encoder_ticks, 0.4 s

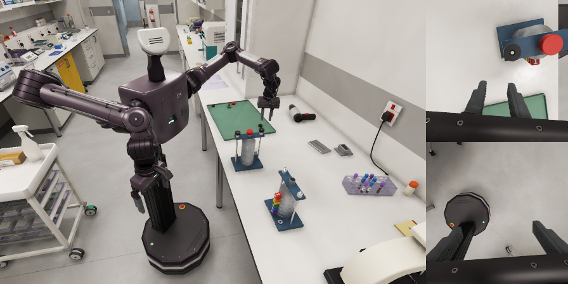R joints 16 133 -9 131 -66 37 130, 322 -374 316, 0 0 -100, 0 -100 0, 110. L joints 138 57 -135 99 -84 23 57, 470 367 283, -1 0 -100, -91 -41 1, 32. Torso joints 861. Base. Camera 741 -700 901, -40 70 -59, 87 49 -1
2226,3567,1946,3543,1294,2467,3524,110,3620,2696,508,3175,1092,2314,2701,32,861,0,0,2048

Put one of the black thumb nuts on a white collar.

2210,3565,1947,3530,1298,2464,3518,110,3611,2683,510,3166,1097,2319,2704,32,861,-63,60,2149
